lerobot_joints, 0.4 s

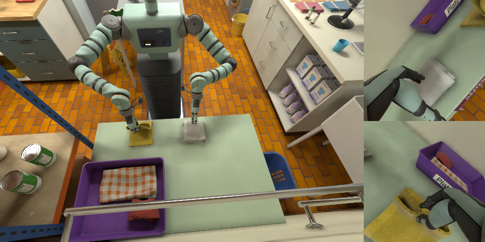R joints 81 48 -73 87 89 -75 84, 585 -116 918, -21 16 -96, 98 1 -21, 0, tips 11 34 103, 20 43 104, 3 46 104. L joints 49 51 -38 111 72 -100 81, 524 194 912, -5 1 -100, -100 7 5, 81, tips 13 10 104, 18 -87 105, 3 -89 105. Torso joints 241. Base. Camera 1023 79 1716, -50 5 -86, 8 100 1
{"right_j1.pos": 81.0, "right_j2.pos": 48.4, "right_j3.pos": -73.0, "right_j4.pos": 86.7, "right_j5.pos": 89.2, "right_j6.pos": -74.6, "right_j7.pos": 83.9, "right_grip.pos": 0, "right_thumb_x.pos": 10.7, "right_thumb_y.pos": 33.8, "right_thumb_z.pos": 103.5, "right_index_x.pos": 19.7, "right_index_y.pos": 43.4, "right_index_z.pos": 104.4, "right_middle_x.pos": 3.1, "right_middle_y.pos": 45.7, "right_middle_z.pos": 104.0, "left_j1.pos": 48.5, "left_j2.pos": 51.0, "left_j3.pos": -37.7, "left_j4.pos": 111.3, "left_j5.pos": 71.7, "left_j6.pos": -99.9, "left_j7.pos": 81.1, "left_grip.pos": 100, "left_thumb_x.pos": 13.0, "left_thumb_y.pos": 9.6, "left_thumb_z.pos": 103.5, "left_index_x.pos": 18.0, "left_index_y.pos": -86.9, "left_index_z.pos": 105.0, "left_middle_x.pos": 3.2, "left_middle_y.pos": -88.8, "left_middle_z.pos": 105.3, "t1.pos": 241.3, "forward.pos": 0.0, "left.pos": 0.0, "turn_left.pos": 0.0}

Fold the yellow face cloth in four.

{"right_j1.pos": 81.0, "right_j2.pos": 48.4, "right_j3.pos": -73.0, "right_j4.pos": 86.8, "right_j5.pos": 89.1, "right_j6.pos": -74.6, "right_j7.pos": 84.0, "right_grip.pos": 0, "right_thumb_x.pos": 15.6, "right_thumb_y.pos": 59.1, "right_thumb_z.pos": 90.4, "right_index_x.pos": 15.8, "right_index_y.pos": 28.3, "right_index_z.pos": 96.6, "right_middle_x.pos": 3.6, "right_middle_y.pos": 38.5, "right_middle_z.pos": 101.1, "left_j1.pos": 48.5, "left_j2.pos": 51.0, "left_j3.pos": -37.7, "left_j4.pos": 111.2, "left_j5.pos": 71.7, "left_j6.pos": -99.9, "left_j7.pos": 81.1, "left_grip.pos": 100, "left_thumb_x.pos": 13.0, "left_thumb_y.pos": 9.8, "left_thumb_z.pos": 103.8, "left_index_x.pos": 18.0, "left_index_y.pos": -87.4, "left_index_z.pos": 105.0, "left_middle_x.pos": 3.2, "left_middle_y.pos": -88.5, "left_middle_z.pos": 105.3, "t1.pos": 241.3, "forward.pos": 0.1, "left.pos": 0.0, "turn_left.pos": 0.0}
